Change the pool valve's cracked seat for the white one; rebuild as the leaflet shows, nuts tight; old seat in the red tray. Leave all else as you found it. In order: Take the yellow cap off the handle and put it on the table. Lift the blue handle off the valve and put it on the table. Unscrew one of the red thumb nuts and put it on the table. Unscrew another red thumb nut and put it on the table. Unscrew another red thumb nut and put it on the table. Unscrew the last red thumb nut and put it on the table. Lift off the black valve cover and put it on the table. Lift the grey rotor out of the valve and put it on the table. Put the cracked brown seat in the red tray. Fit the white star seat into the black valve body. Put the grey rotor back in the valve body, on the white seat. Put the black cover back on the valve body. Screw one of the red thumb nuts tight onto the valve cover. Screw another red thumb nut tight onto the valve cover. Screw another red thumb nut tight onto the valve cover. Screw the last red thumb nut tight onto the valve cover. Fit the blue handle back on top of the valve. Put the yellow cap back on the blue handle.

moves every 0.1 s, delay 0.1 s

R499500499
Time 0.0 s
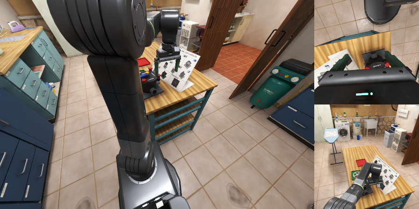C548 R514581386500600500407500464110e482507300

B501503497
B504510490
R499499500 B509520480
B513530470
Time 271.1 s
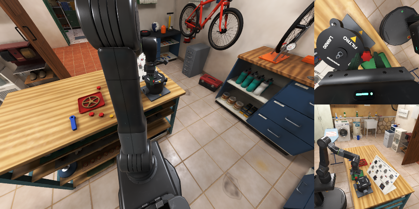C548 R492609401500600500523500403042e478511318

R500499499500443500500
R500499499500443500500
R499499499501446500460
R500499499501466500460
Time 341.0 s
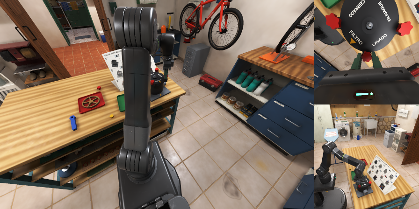C548 R516609418500600500522500597030e487519336

R503500500500559499500
R503500499500559499500
R502500499500555499512
R502500499500534499500
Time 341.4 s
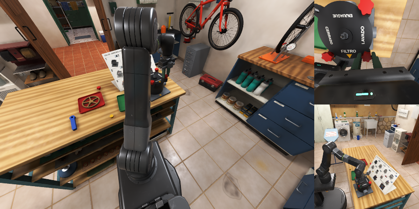C548 R516609418500600500592500540031e487519336

R502500498500512499500
hold
R499499499500500500500
R499499499
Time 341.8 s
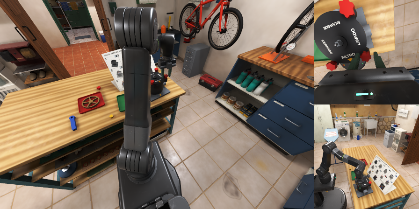C548 R517609418500600500593500536042e487519336

hold
hold
R499499499500476500500
R499499499500451500500
R499499498500443500500
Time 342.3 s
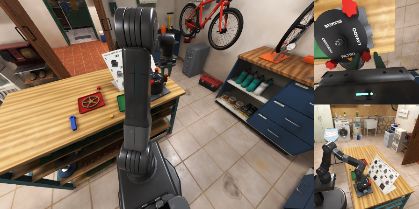C548 R517609418500600500582500558042e487519336

R500499498500442500500
R500498499501442500500
R499499499500442500500
R499499498500442500500
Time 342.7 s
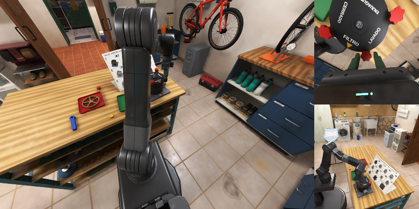C548 R517609418500600500508500600042e487519335

R499499498500443500500
R500499498500443500500
R499499499500442500500
R499499499500442500500
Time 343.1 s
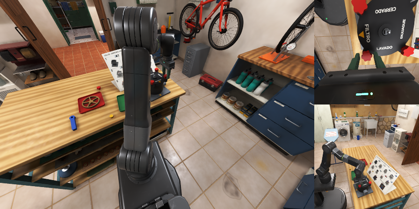C548 R517609418500600500429500570042e487519335

R499499499500442500500
R499499498500442500500
R500499498500442500500
R500499499500443500500
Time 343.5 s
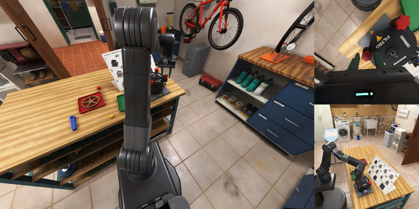C548 R516609418500600500400500490042e487519335

R499499499500443500500
R499499498501442500500
R499499498501442500500
R500499499500442499500
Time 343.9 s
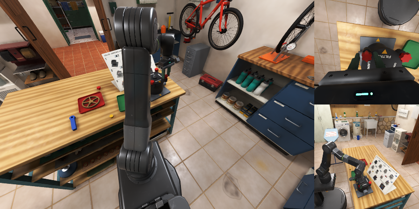C548 R516609418499600500443500418042e487519335

R499499499500442499500
R499499499500443500500
R499499498500443500500
R500499498500442500500
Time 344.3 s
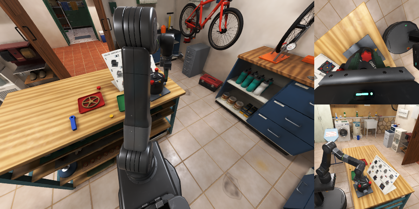C548 R516609418500600500526500403042e487519335

R499498498500446500460
R499499499501466500460
R499499499501488500460
hold
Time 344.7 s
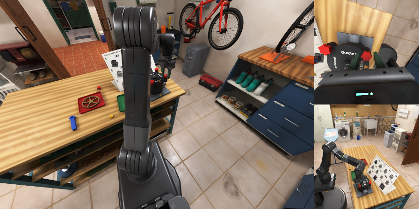C548 R516609418500600500578500437040e487519335

R500499499500500500469
hold
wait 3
R500499499500525500500
R500499499500549500500
